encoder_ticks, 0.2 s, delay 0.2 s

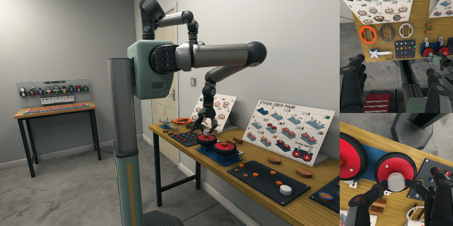R joints 94 27 -115 127 -67 -10 66, 354 -94 124, -2 4 -100, -52 85 4, 32, tips 0 -26 144, 23 78 145, 0 24 146, -23 77 145. L joints -19 146 51 110 -82 54 -120, 431 225 528, 0 0 -100, 0 -100 0, 126, tips 0 76 145, 23 -74 147, 0 -74 147, -23 -74 147. Torso joints 872. Base. Camera -208 -980 495, 34 91 -24, 93 -36 -3
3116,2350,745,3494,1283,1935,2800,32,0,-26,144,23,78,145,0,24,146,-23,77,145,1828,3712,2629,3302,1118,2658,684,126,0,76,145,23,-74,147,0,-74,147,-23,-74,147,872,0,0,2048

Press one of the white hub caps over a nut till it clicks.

3083,2350,728,3471,1302,1901,2773,17,0,-5,136,23,78,145,0,-7,133,-23,77,145,1828,3712,2629,3303,1118,2658,684,126,0,76,145,23,-74,147,0,-74,147,-23,-74,147,872,0,0,2048
